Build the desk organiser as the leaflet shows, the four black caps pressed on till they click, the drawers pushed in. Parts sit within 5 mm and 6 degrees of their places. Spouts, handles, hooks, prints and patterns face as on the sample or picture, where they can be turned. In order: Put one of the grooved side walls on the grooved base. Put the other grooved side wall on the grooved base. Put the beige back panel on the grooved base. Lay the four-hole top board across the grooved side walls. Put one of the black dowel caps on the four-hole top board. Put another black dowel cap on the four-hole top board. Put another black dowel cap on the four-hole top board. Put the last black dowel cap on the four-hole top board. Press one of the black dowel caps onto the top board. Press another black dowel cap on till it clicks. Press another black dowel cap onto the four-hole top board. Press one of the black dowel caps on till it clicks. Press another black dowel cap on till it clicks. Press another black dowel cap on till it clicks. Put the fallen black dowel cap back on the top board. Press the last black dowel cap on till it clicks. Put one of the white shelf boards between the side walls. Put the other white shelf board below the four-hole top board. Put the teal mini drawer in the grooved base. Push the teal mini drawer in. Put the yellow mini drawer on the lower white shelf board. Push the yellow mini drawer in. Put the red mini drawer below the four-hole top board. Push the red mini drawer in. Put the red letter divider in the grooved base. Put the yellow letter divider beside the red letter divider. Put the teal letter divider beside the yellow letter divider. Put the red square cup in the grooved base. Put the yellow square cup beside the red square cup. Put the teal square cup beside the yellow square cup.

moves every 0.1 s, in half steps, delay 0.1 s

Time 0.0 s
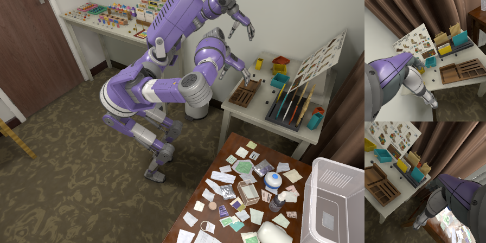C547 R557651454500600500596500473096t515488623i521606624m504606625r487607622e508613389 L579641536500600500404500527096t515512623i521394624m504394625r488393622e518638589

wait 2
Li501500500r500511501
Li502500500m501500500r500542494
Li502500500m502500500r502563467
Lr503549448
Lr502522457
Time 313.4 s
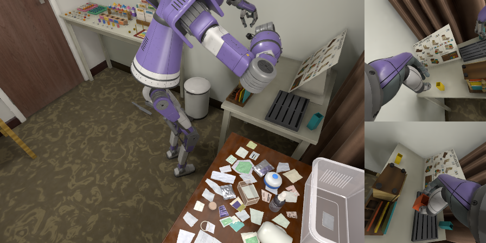C547 R603655482502599486579507561027t514526624i523568625m506569625r490543556e563609401 L593634559517598497403517515016t514469624i524438625m507438625r490460566e506623603

R411552536501484494500
R411556534502486492500
R412558531504486491500
R410562528506486489500
R414566519507488487500
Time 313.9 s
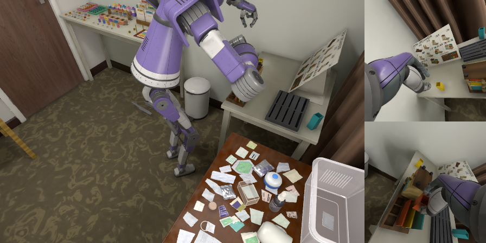C547 R579670491511599489570500571027t514526624i523568625m506569625r490543556e557621403 L593633559517598497403517515016t514469624i524438625m507438625r490460566e506623603

R417574507507488485500
R439574481509488486500
R460574459509490488500e452480455
R489562457506494491500e476474466
R512546472e493484484
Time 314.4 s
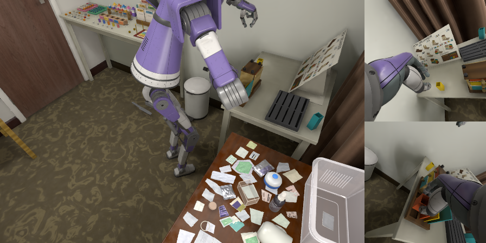C547 R563688488523597497562487577027t514526624i523568625m506569625r490543556e543626398 L593633559517598497403518515016t514469624i524438625m507438625r490460566e506623603

R517528485
R511510494
hold
hold
hold
R502506500500498500500
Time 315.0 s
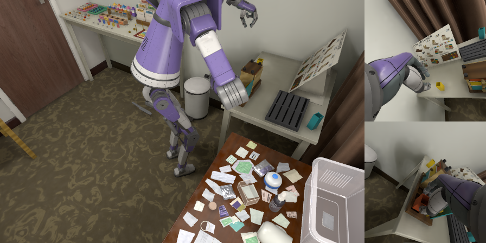C547 R566694485524597498562486577027t514526624i523568625m506569625r490543556e542624396 L593633559517598497403517515016t514469624i524438625m507438625r490460566e506623603

R502510498500498498500
R499508496
R495504493
R495504497499498506500
R497506504498498512500
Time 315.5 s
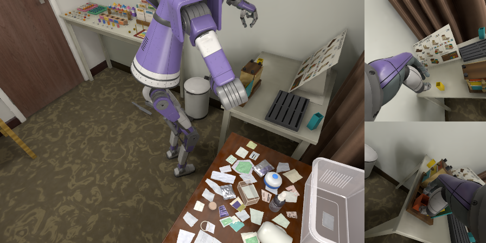C547 R566695484525597499561485578027t514526624i523568625m506569625r490543556e541624395 L593633559517598497403517515016t514469624i524438625m507438625r490460566e506623603

R506508501500498520500
R513508499502498527500
R517510497502500529500
R515514499503500523500
R511510498503500513500
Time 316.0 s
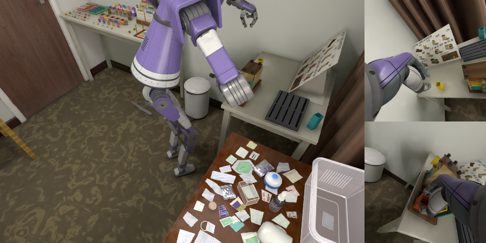C547 R567697485507600499561496579027t514526624i523568625m506569625r490543556e546621396 L593633559517598497403517515016t514469624i524438625m507438625r490460566e506623603

R504504499501500506500
hold
hold
Rt502510498i500494499m500495498 L526492495498488510500t501503500i500497500m500496500
Rt501504500i500498500m500498500 L551486490497476522500t501509500i500491500m500491500
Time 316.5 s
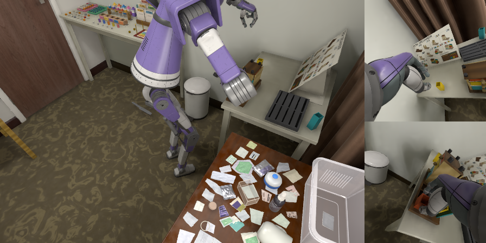C547 R568698485500600501561499579027t514526624i523568625m506569625r490543556e548620396 L593633559517598497403517515016t514469624i524438625m507438625r490460566e506623603

Rt500499500i500501500m500501500 L568492490496472528500t500513500i500486500m500486500
Rt500499500i500501500 L568506498495472525500t500511500
Rt500499500i500502500m500502500 L562522505493470525500
Rt500498500i500502500m500503500 L558534508491470523500i500499500
Rt500497500i500503500m500504500 L556546508490470520500
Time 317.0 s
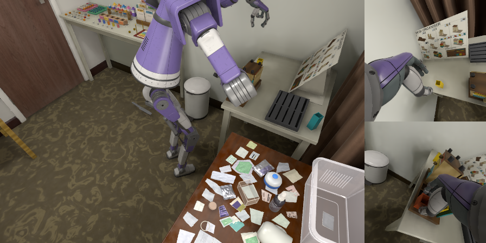C547 R568699485500600500561500579031t514524624i524570625m506570625r490543556e548620396 L607633558498600495400498494042t515481624i524424625m507424625r490460566e526617591

R502492500t500497500m500502500r500499502 L553556509490468518500
R502460500502498500500i500502500m500501500r500499505 L547566508489466514500
R507428497504496501500t501498500r500499505 L542574507488466510500
R522412492513488505500r500499505 L536582505487464505500
R535416487521480508500r500499505 L528582504488464499500
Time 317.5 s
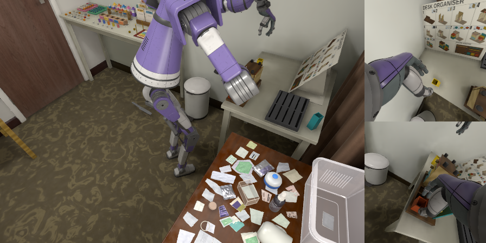C547 R568693485500600501561499579038t514521624i524573625m506574625r490542559e549615394 L620647559483597482408478467045t515483624i524424625m507423625r490460566e536616580

R539426478523480509500r500499504 L518576504493468496500
R533438468519484508500r500499503 L509566504495472493500
R525448458515488505500 L505558503496474491500
R515460438 L503562505498472491500
R507478418 L501566506500470490500
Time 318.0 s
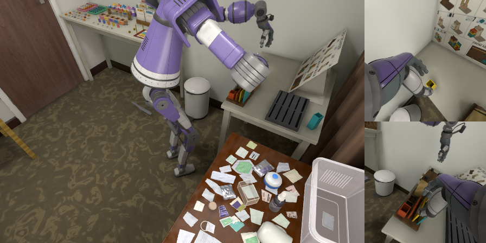C547 R576673480493598516548489587039t515520624i524573625m506574625r490541566e549593386 L625666560491595470421475444045t515483624i524424625m507423625r490460566e535623573

R504504413494506499500 L496570507502468488500e477534491
R503534425487514495500 L494566509505468487500
R504552442483516494500 L496554511504474491500
R506554462481516494500 L497532505501486494500
R508548481483514494500
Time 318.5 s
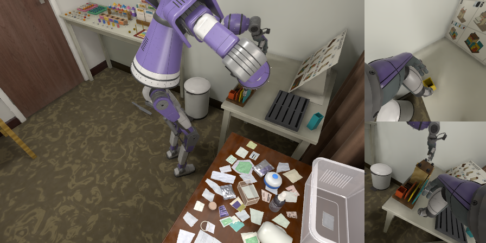C547 R578674460496599513553491585039t515520624i524573625m506574625r490540566e542582381 L626683562509595471437482424045t515483624i524424625m507423625r490460566e531631570

R509546488483514494500 L500500500
R506532491489510496500
R503512496
hold
hold
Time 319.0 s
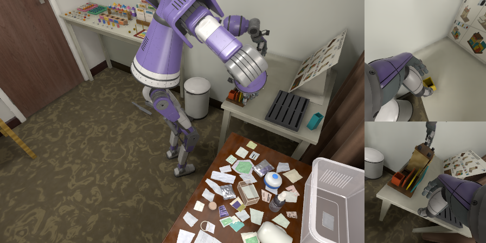C547 R580685455501600501561499579039t515520624i524573625m506574625r490540566e545587383 L626686562511595471440483422045t515483624i524424625m507423625r490460566e530632570

R500500500 L500512500
L500524500t500497500i500502500m500502500
L498538498500500502500t500496500m500501500
L500540498t500492499i500504499m500503499r500500498
L500532500t500497500i500504500m500504500r500500501
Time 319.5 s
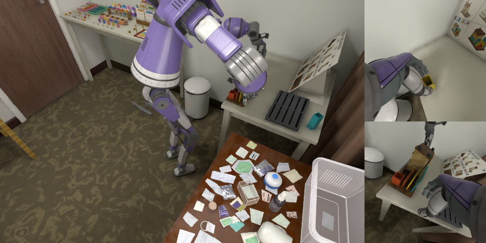C547 R580685454501600501561499579039t515520624i524573625m506574625r490540566e545587383 L625691562510595471440483422040t515480624i524426625m507424625r490460566e531632568

L500518502t500497500i500504500r500500501
Lt500498501i500503501m500503501r500500501
L500502500i500504500m500504500
Lt500496500i500505500m500505500
L500500500t500501500i500500499m500505500
